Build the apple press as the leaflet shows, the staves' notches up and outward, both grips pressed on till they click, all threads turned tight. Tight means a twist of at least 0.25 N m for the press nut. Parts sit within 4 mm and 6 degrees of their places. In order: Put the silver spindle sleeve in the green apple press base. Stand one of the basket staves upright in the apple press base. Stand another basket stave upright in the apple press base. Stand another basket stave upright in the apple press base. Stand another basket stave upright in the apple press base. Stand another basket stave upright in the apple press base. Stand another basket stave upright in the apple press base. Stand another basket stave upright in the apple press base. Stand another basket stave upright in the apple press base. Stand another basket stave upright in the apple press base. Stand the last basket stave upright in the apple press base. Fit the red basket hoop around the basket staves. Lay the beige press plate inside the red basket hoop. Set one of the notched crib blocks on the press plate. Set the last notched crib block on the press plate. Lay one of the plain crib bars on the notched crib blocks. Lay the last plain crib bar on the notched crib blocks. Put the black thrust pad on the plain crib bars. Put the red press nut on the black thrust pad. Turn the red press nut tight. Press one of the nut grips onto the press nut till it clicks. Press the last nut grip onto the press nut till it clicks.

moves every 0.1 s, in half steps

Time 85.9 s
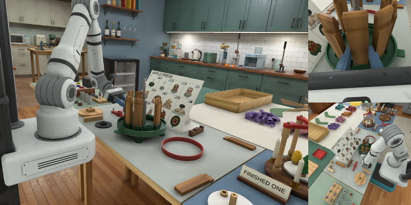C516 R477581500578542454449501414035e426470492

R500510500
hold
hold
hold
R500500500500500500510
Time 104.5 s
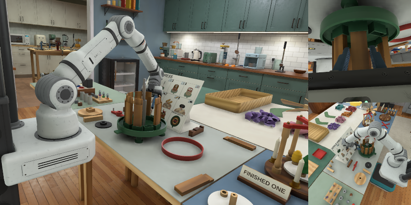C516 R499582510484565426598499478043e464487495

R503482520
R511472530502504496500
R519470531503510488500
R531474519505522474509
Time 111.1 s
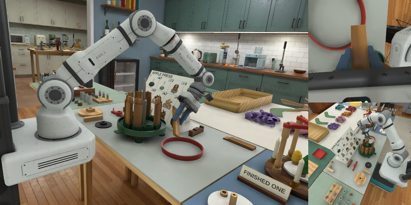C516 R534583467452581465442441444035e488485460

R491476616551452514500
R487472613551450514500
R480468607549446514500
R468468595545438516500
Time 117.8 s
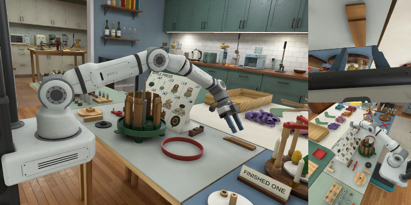C516 R610595478543577452575499566052e504518471

R504516496
R508532490
R511544488
R511544488
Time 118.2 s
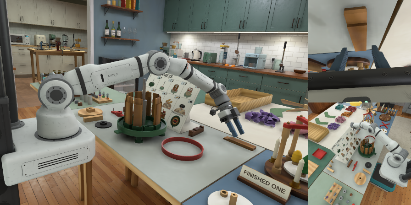C516 R611600477543577452575499566052e506522471

R509542488
R508534490502500498473
R504518494
hold
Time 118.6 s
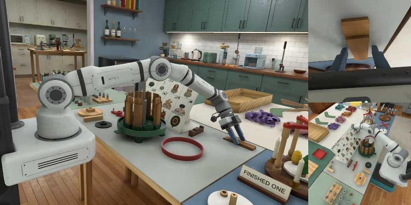C516 R613607475543577452575498566048e508527470

hold
hold
hold
R500496500
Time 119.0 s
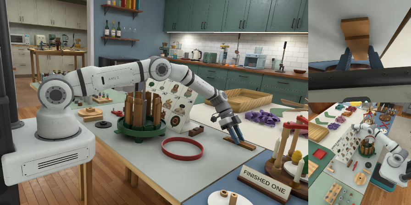C516 R613607475543577452575498566035e508527470

R500480500
R496462498500500502500
R476450493504502510500
R451446488513506519500
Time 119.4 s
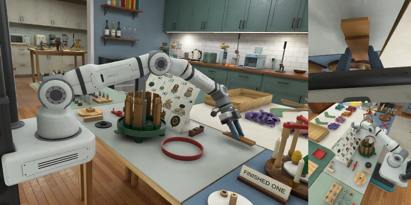C516 R609600474539580454576500565035e506521469

R417452479521510531500
R389458477528512539500
R373460473530512543500
R371460473532510541500
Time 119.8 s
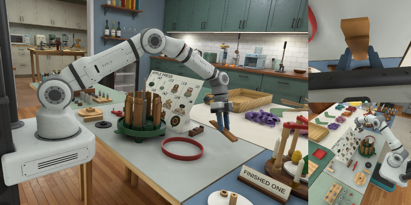C516 R586591469512594469579509560035e499500461

R373460473532508539500
R373456471531506535500
R375456467533504531500
R375456467533504529500
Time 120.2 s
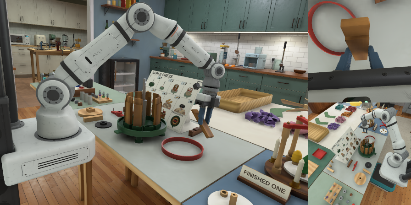C516 R560582462489599493579513560035e488481450

R375460469533504527500
R373462475535504525500
R371466485539508522500
R370470499543512522500
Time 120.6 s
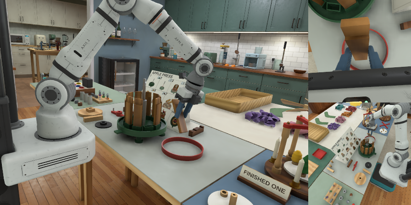C516 R533575458474594520580510560035e474468439

R371472517549516522500
R379470533551520522500
R398472542551524520500
R420478545549526518500
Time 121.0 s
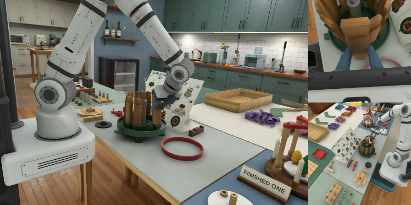C516 R509569465467576556587502549035e462460433

R445496536539524514500
R469516523524518509500
R487530513512508503500
R496532504
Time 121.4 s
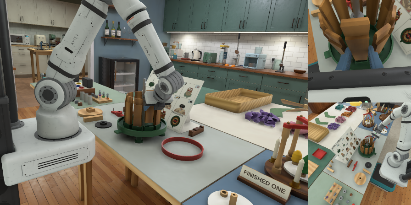C516 R503573470470564570592499540035e463461431

R498520500
R498508500
hold
hold
hold
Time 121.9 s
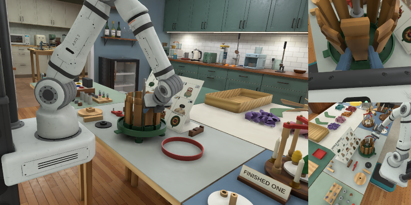C516 R503575470470565570592499540035e465462431

hold
R502500500
R502500500502502502500
R502504500
R502508498
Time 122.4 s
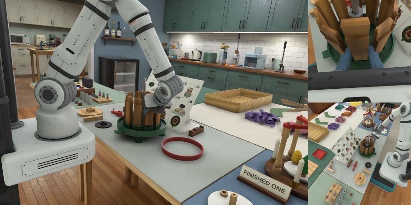C516 R503575470470564571592500539035e466463430

R500510500
R500510500
R500512500
R500512500
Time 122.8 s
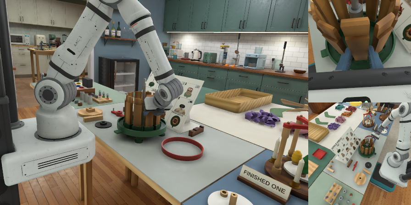C516 R503578470470564571592500539035e468464430

R500510500
R500510500
R500510500
R500512500
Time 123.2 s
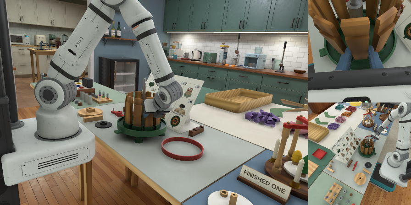C516 R503580470470564571592500539035e470465430

R500512500
R500510500
R500506500
R500504500
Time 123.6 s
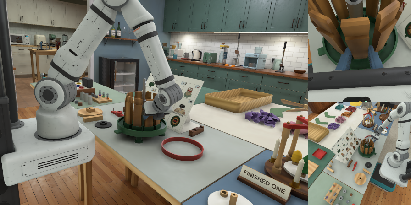C516 R503582470470564571592500539035e471466430

hold
hold
R500500500
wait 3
R500500500500500500510
R500500500500500500508
hold
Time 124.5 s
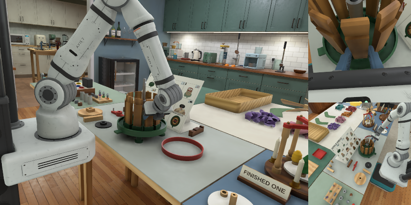C516 R503582470470563571592500539040e472466430

hold
hold
hold
R502496496
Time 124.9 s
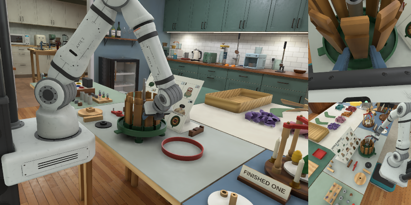C516 R503582470470563571592500539043e472466430

R507484482
R513478469496500498500
R518484459488498495500
R524500453474494489477
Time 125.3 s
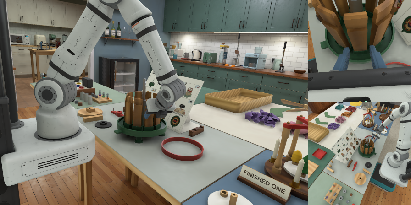C516 R507579463471569567592500540043e469464428

R534522443453492480500
R541540434437490473500
R547546430431488469500
R549544432435486467500
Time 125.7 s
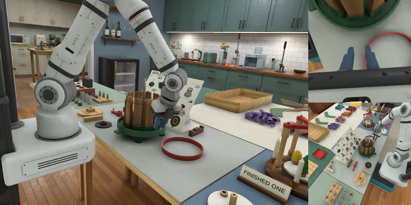C516 R516587449484595528588501547020e464461432

R544536440447488468500
R534528453461490474500
R525526469473492483500
R515522483486494491500
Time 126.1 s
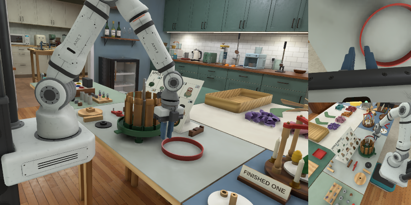C516 R522593440499600502585500553020e464462435

R506512494494498494500
R500502498
hold
hold
hold
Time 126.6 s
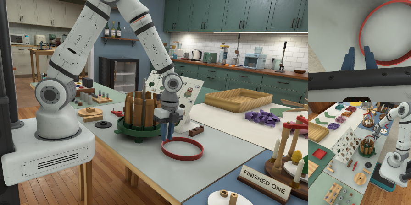C516 R523594439501600501585499553020e465462435

hold
R500502500
R500516500
R500532500
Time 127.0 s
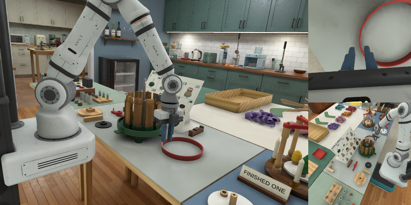C516 R523596440500600501585499553020e466463436

R500546500
R498550500
R500544500
R500534500500500500480
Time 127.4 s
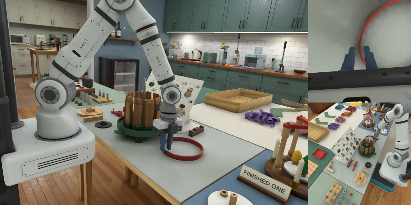C516 R523606440500600501585499553020e473467436

R500520500
hold
hold
hold
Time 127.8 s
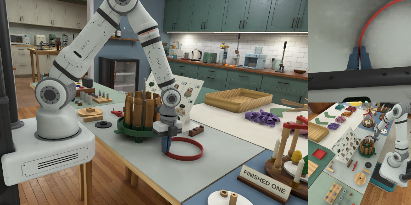C516 R523608440500600501585499553004e475469436

hold
R500496500
R500480500
R500462500
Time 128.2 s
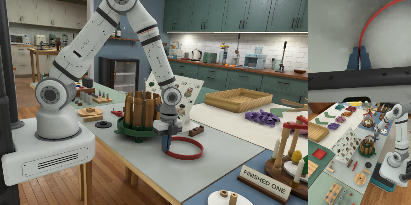C516 R523605439499600500585500553004e474468436

R500442500
R500424502
R494402508504498496500
R489386514510496494500
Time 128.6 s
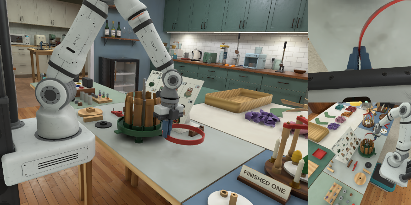C516 R522588441501600502584498554004e462461436

R479376521516494493500
R473376525520492495500
R465378529526490497500
R457380532530486499500
